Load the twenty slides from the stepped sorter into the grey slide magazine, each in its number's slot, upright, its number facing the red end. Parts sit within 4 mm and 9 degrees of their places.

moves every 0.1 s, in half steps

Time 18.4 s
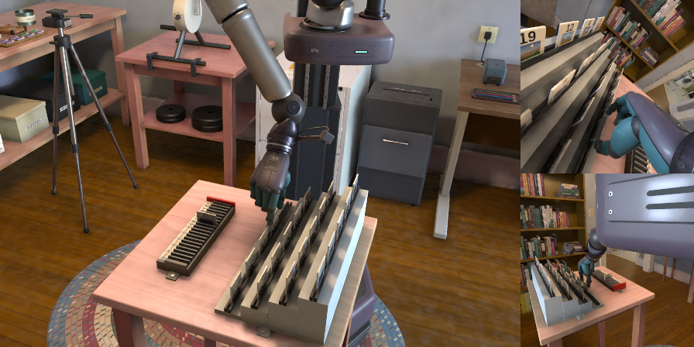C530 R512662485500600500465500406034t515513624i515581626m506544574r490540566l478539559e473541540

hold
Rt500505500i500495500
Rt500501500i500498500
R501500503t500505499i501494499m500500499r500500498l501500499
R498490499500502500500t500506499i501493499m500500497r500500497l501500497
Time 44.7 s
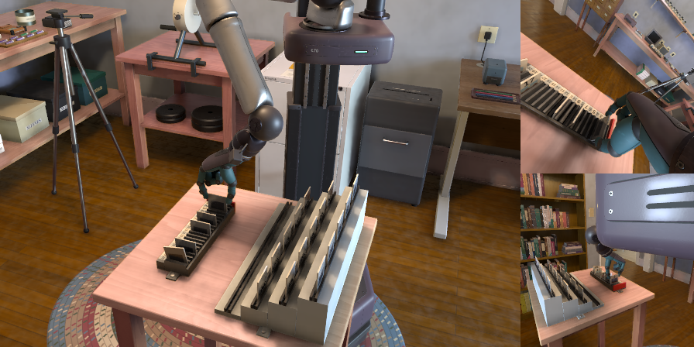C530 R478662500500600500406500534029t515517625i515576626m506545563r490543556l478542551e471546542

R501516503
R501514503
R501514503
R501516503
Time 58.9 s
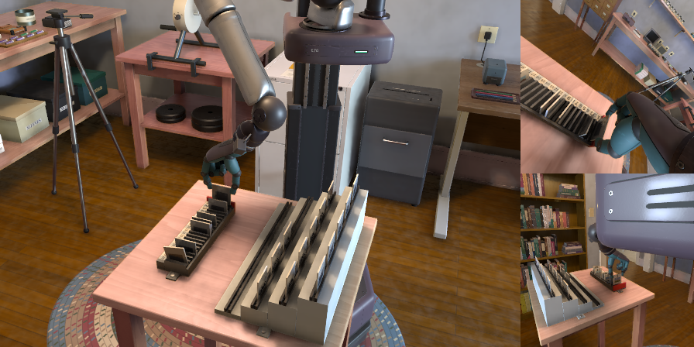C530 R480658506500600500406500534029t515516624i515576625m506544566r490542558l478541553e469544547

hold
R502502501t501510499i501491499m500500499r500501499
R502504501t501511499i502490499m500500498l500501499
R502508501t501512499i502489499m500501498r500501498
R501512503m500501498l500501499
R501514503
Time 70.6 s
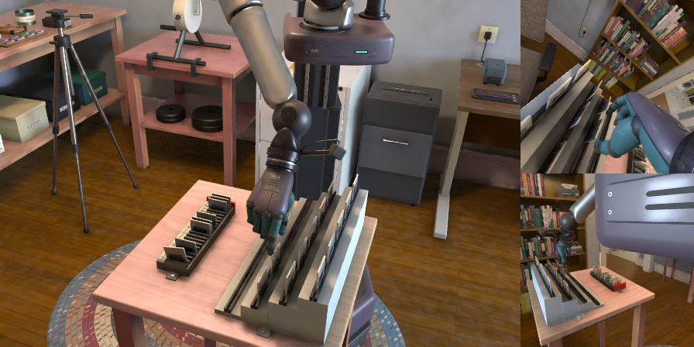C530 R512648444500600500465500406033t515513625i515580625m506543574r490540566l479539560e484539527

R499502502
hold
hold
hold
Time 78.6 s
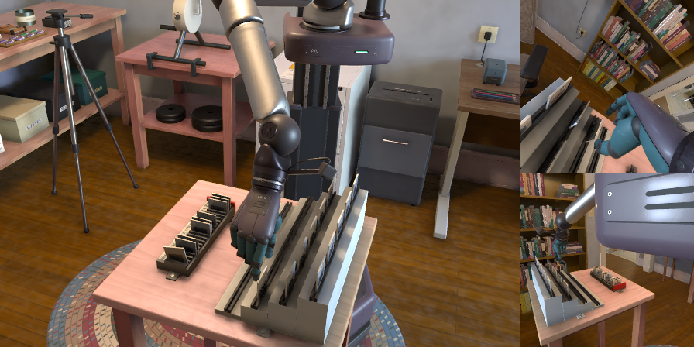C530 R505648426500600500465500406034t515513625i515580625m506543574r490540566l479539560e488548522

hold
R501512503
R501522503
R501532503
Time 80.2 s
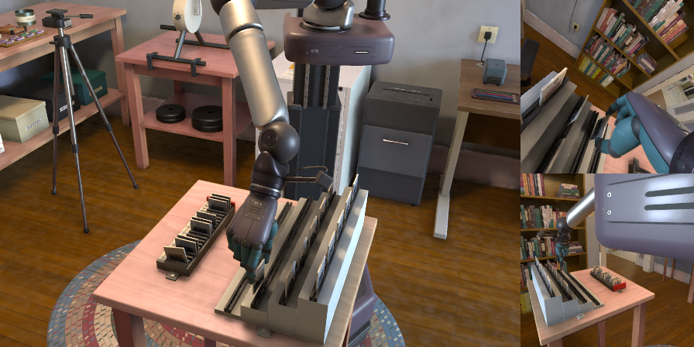C530 R502652428500600500456500410029t515516624i515576625m506544569r490540562l479539556e487550523

R423486563500582500500
R408496574500598500500m500500497r500501498l500501498
R401498580500606500500
R398500581500608500500
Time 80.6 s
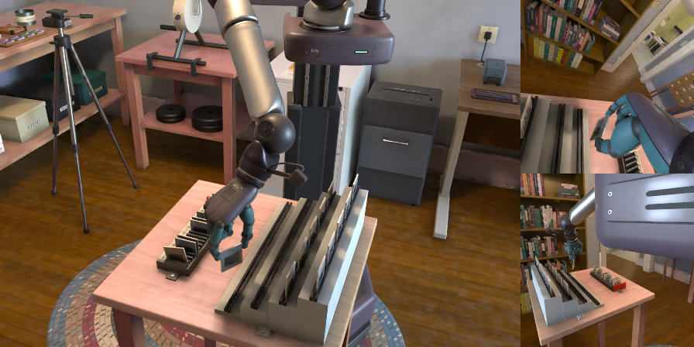C530 R487650439501600500416500445029t515516624i515576625m506544566r490541559l479540553e485548525

R401500580502606501500m500501499r500501499l500501499e491516507
R410502575502600501500
R419504568502590501500
R432506558502576501500
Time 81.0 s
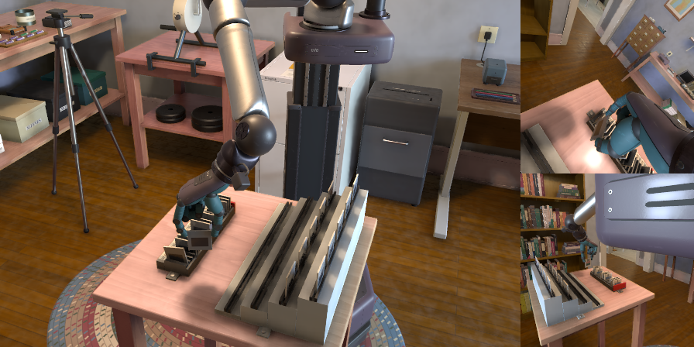C530 R471650452500600500400500503029t515516624i515576625m506544565r490542558l478541553e483551527

R446512546502560501500
R462524534502542501500
R475536522500528500500
R488540512
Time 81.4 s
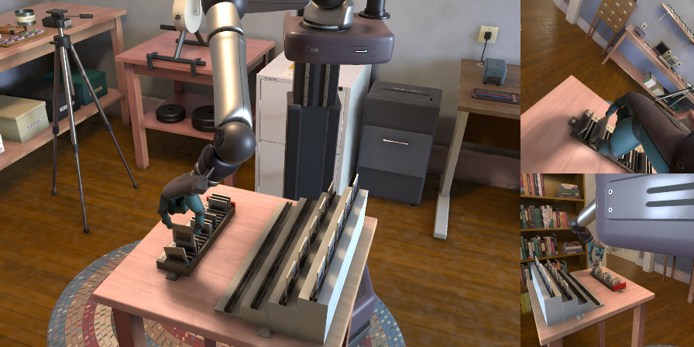C530 R463653458500600500405500532029t515516624i515576625m506544565r490542558l478541553e483555527

R495536507499506502500
R501524503
hold
hold
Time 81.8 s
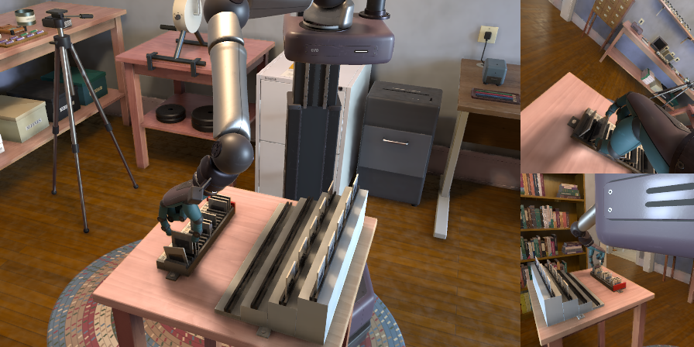C530 R462658459500600500406500535029t515516624i515576625m506544565r490542558l478541553e484559526

hold
hold
hold
hold
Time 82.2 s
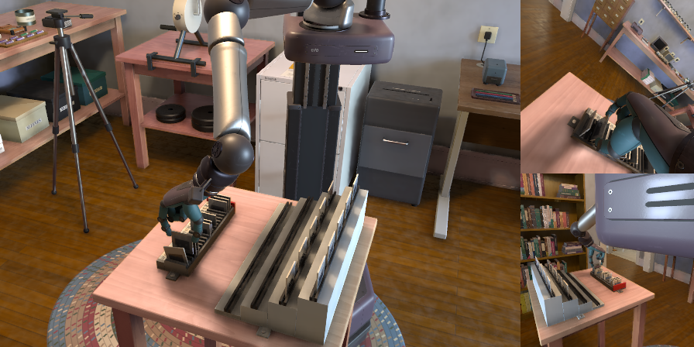C530 R462658459500600500406500535029t515516624i515576625m506544565r490542558l478541553e484559526

hold
Rt501510499i501490499
R501502503t501511499i501489499m500500499r499501499l500500499
R500506504t501512499r499501498
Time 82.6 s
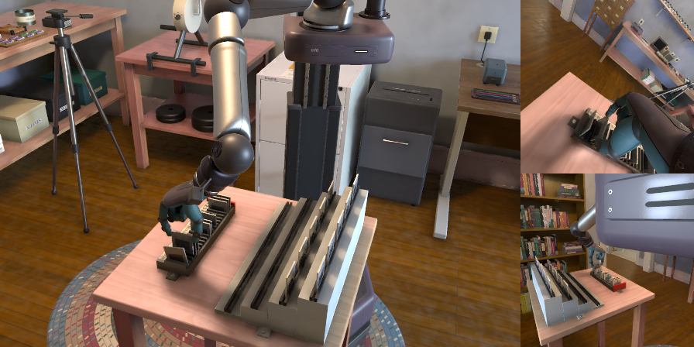C530 R462658459500600500406500535029t515516624i515576625m506545565r490542558l478541552e484559526

R500510504m500500498l500501499
R501514503i501489498
R500514500
R500514500
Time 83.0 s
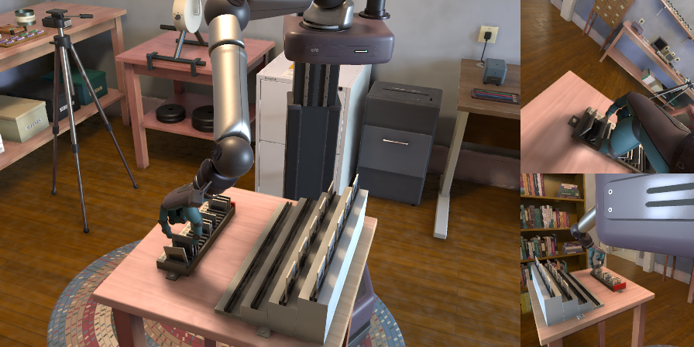C530 R462660459500600500406500535029t515517625i515576625m506545563r490543557l478542551e484560526

R499514502
R501514503
R503516503
R502516501
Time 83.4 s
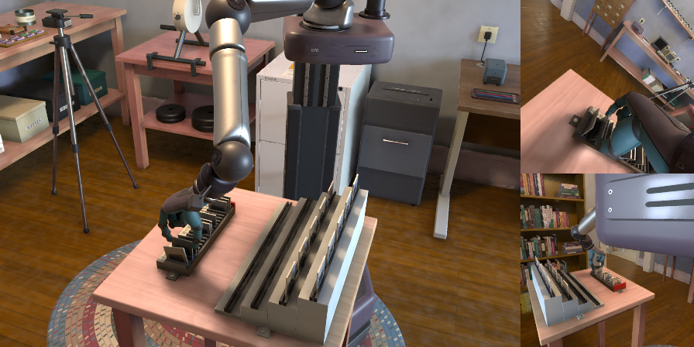C530 R462662459500600500406500535029t515516625i515576625m506544563r490543557l478542551e485562525

R502516501
R502512501
R501508503
hold
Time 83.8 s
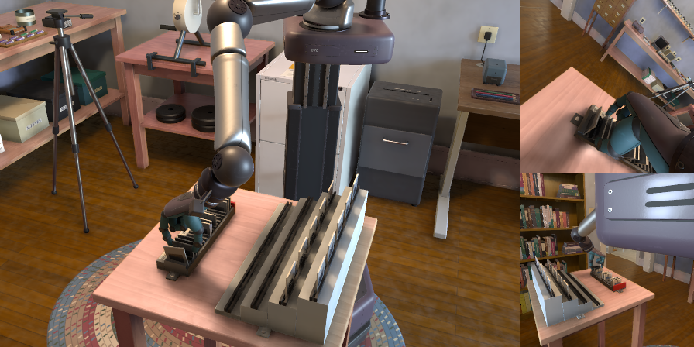C530 R462665459500600500406500535029t515516625i515576625m506544563r490543557l478542551e485564525

hold
Rt501510499i501490499
R501498503t500505500i500496500
R503486503t500499500i500501500
R507472503500496500500t500497500i500502500
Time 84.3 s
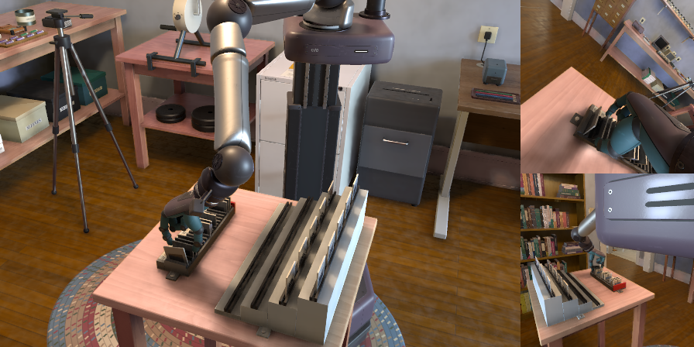C530 R462664459500600500406500535030t515516625i515577626m506544563r490543557l478542551e485563525

R526448511500486500500t500496500i500503500
R552430522500472500500
R583414535500456500500t500499500i500502500m500499502r500499502l500499501e466398540
R606410547500442500500m500499506l500498503
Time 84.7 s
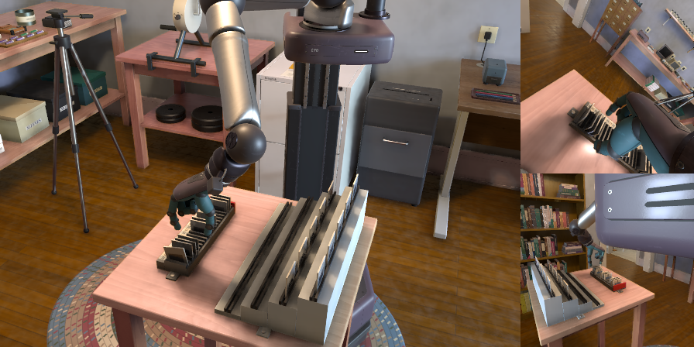C530 R470653462500600500402500521035t515512625i515580626m506544563r490542557l478542551e481551529

R629418555501430498500m500498507r500498506l501498505
R643432563501422498500m500499507r500500504l501499503e492400538
R655456566501416498500t500501500m500501506r500500503e502420527
R659476570500414500500m500501504r500500502l500500502e506444516
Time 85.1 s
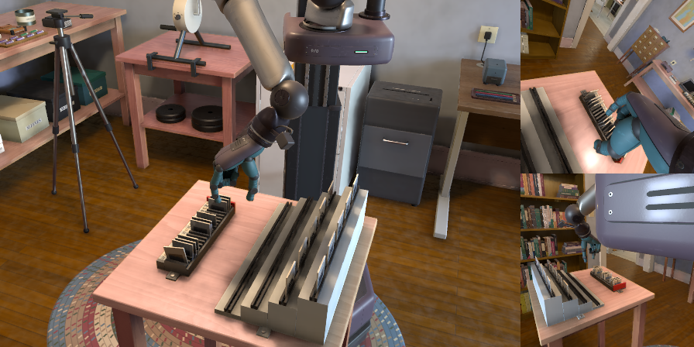C530 R493641472500600500403500477034t515513625i515580626m506543572r490541562l478540556e478534535

R658492567500414500500r500500502l500500503e513462501
R655500566501416498500r500500502l500500502e517476492
R644500561503422499500r500500502l501500502e517484486
R632502558503428499500e519492482
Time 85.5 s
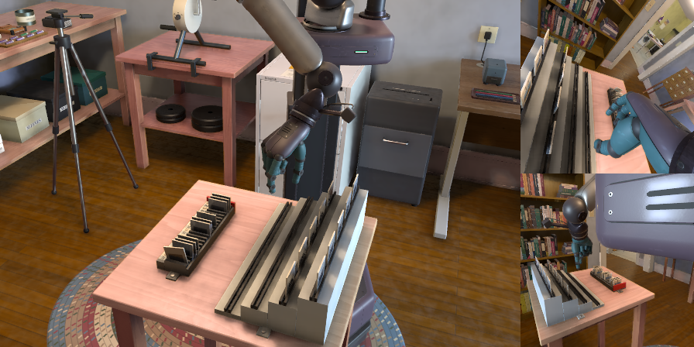C530 R519639483500600500426500432034t515513625i515580626m506543574r490541564l478540558e481529534

R615502551501438498500
R600502545501446498500r500499501l500499501
R582502537500454500500
R564502529500464500500e513500486
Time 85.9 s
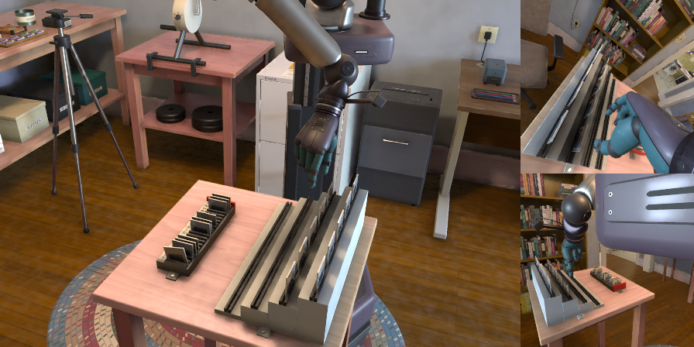C530 R538639490500600500454500411034t515513625i515580626m506543574r490540566l478539560e485529530

R545506521498474499500
R529508514501484498500
R515510506
R506510502
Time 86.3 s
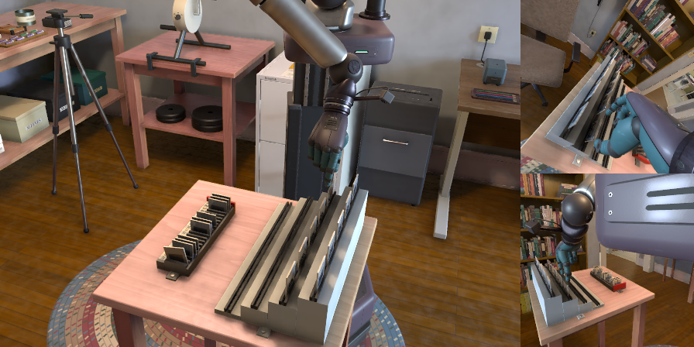C530 R544640493500600500465500406034t515513625i515580626m506543574r490540566l478539560e486530528

R501508503
hold
hold
hold
R499512502
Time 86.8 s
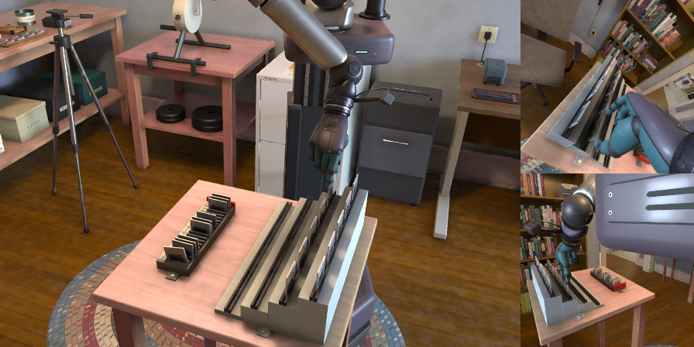C530 R544641493500600501465501406034t515513625i515580626m506543574r490540566l478539560e486531528

R499522502
R499534502
R501538503
R501534503
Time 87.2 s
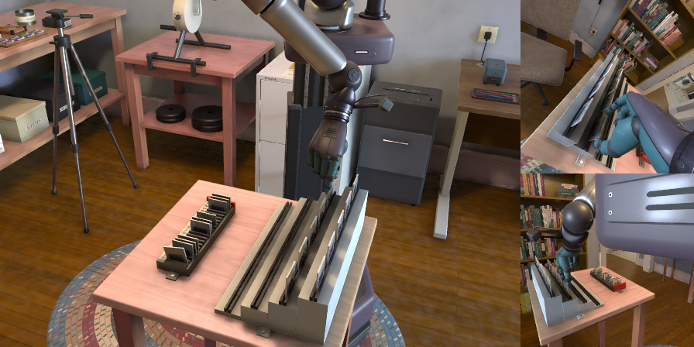C530 R544646493500600501465501406034t515513625i515580626m506543574r490540566l478539560e486535526

R499526502t500505500i500495500
hold
Rt500505500i500495500
R501502503t500502499
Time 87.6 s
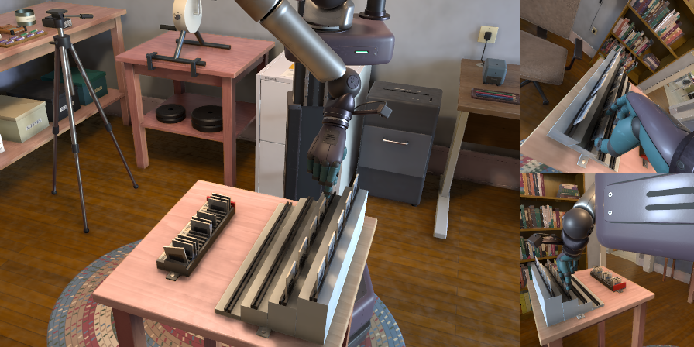C530 R544649493500600501465500406030t515516625i515577626m506543574r490540566l478539560e487538525

R501500503t500506499i501493499m500500498r500500498l501501498
R501494503m500500497r500500497e495494507
R495484502498502499500t500507499i501492499m500500497l501501497
R473476502498516499500m500500497r500500497
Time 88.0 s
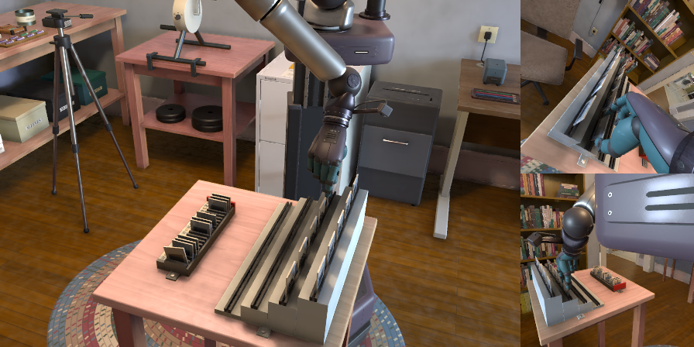C530 R544647493500600500465500406029t515516624i515576625m506543571r490540564l479540558e486537526

R445474501500534500500i500493499m500500497r500500497l500500498
R411480499500558500500m500500497l500500498e471476538
R381490499500578500500m500500497r500500497l500500498e463488545
R355498499500594500500e456498553
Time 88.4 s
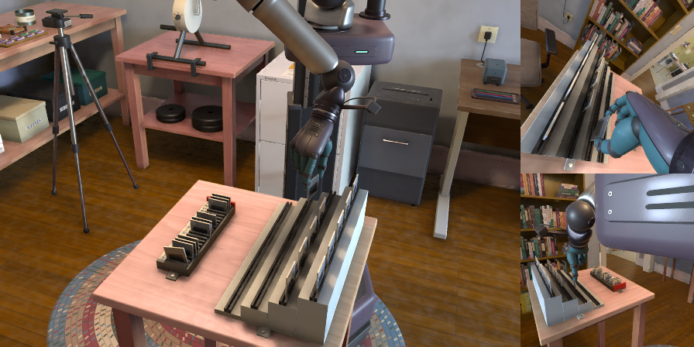C530 R531644493501600500439500421029t515516624i515576625m506544567r490540560l479540555e481534532

R341500500500602500500m500501498r500501498l500501498e459500554
R337500500499606502500e460502553
R339502501501606503500e464506548
R350502501502600501500e469512543
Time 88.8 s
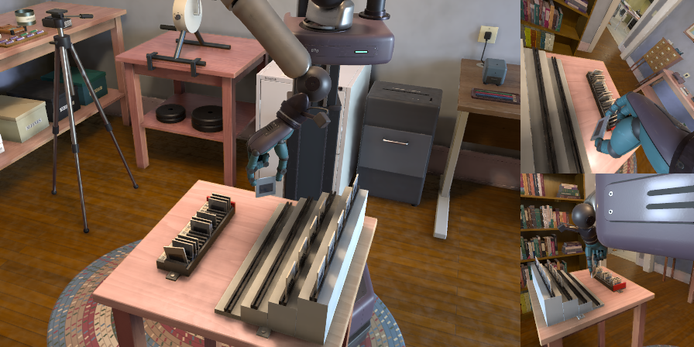C530 R503643492500600500404500471029t515516624i515576625m506544566r490541559l478541553e474535541

R363506500500590500500e474516535
R383518500500576500500e482526521
R402536500499564502500e489536506
R430556501501548503500e493548495
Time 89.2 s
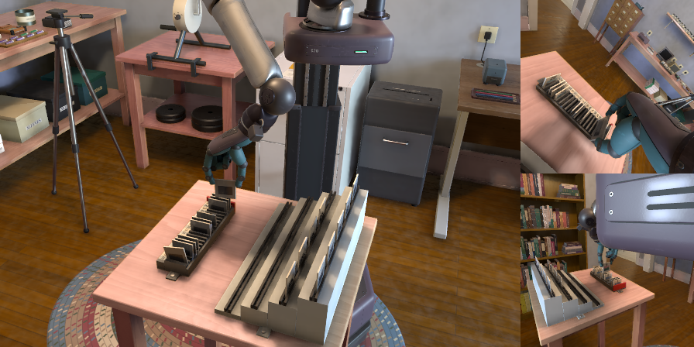C530 R481646492501600500402501520029t515516624i515576625m506544566r490541559l478541553e470540546

R452564501499532502500e498552488
R473562502500518500500e500546489
R488548502e502534490
R497530501e499522497
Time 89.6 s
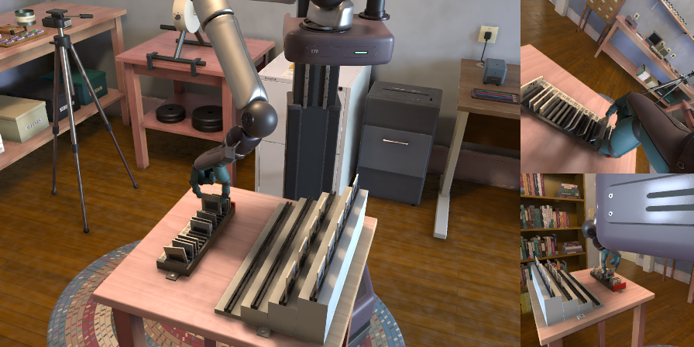C530 R474657492501600500406501535029t515516624i515576625m506544566r490541559l478541553e470548544

Re502506496
hold
hold
hold
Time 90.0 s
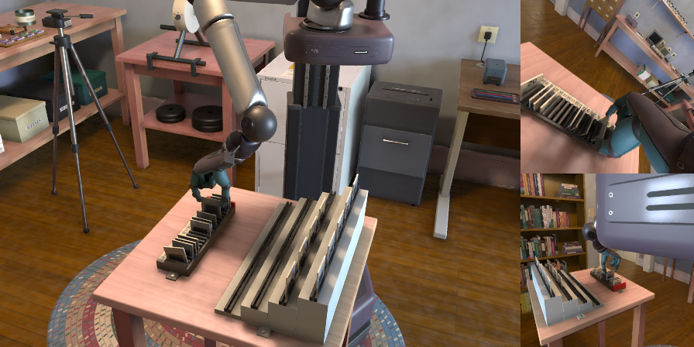C530 R474658492501600500406501535029t515516624i515576625m506544566r490541559l478541553e470549543

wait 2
Rt500511499i501490499m500500499r500501499l500500499
R501502503t501512499i502489499m500500498l500501498
R501506503r500501498
R501512503i502488498r500501498
R501514503i501488498m500501499
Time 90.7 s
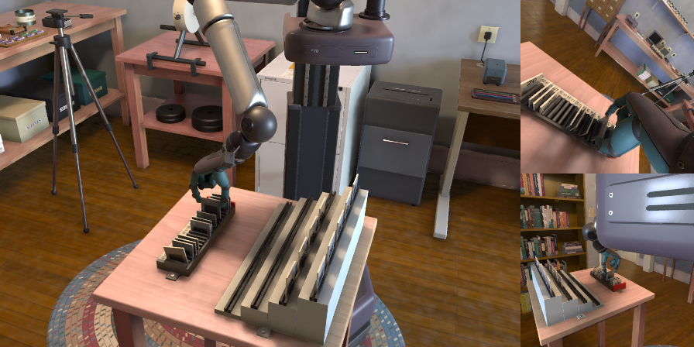C530 R474659492501600500406501535029t515517625i516576626m506544564r490542557l478542551e470550543

R502516501
R502514501
R502516501
R501516503
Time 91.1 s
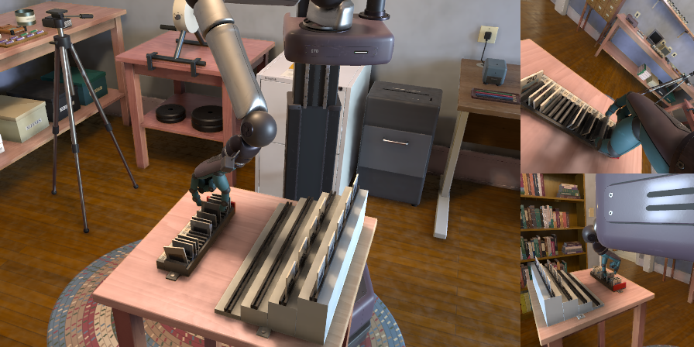C530 R474661492501600500406500535029t515517625i515576626m506545563r490543556l478542551e471551542

R501516503
R502514501
R502514501
R502512501
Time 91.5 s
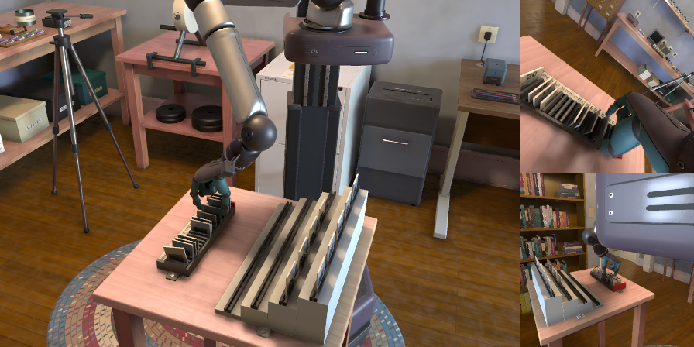C530 R474664492501600500406501535029t515517625i515576626m506545563r490543556l478542551e471553542

hold
hold
R501502503
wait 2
Rt500507499i500494499
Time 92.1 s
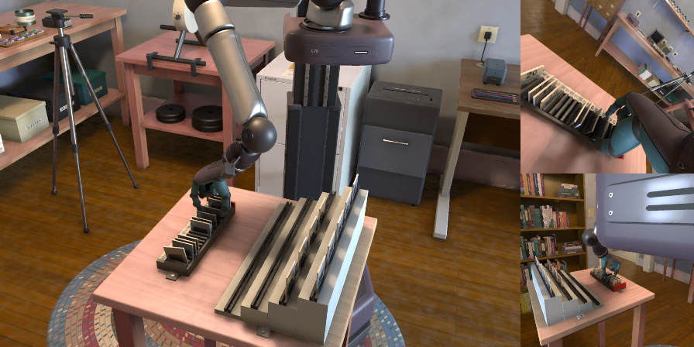C530 R474665492501600500406501535029t515517625i515576626m506545563r490543556l478542551e471554542

R501498503t500501500i500499500
R502488501t500498500i500502500
R504476500499498502500t500496500i500504500e498480506
R519456495499486502500e496464509
